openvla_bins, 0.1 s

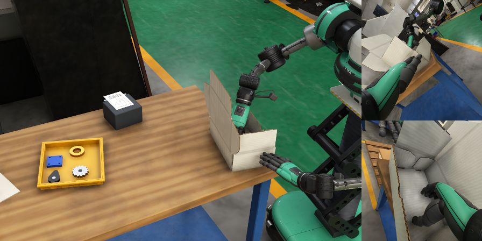R 219 72 1829, -2 82 58, -43 51 -74, 70, tips 15 8 125, 21 93 126, 4 93 125, -13 96 122, -28 97 106. L 336 213 1656, -35 54 77, 39 83 -40, 30, tips 56 -104 74, 26 -144 97, 5 -154 101, -18 -145 97, -40 -123 85. Base. Camera 1973, 2 -82 -57

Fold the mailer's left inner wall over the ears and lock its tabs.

128 128 128 128 128 128 210 128 128 128 128 128 128 128 128 128 128 128 128 128 128 128 137 139 120 131 125 127 84 128 128 128 128 128 128 128 128 128 128 128 128 128 128 128 128 128 128
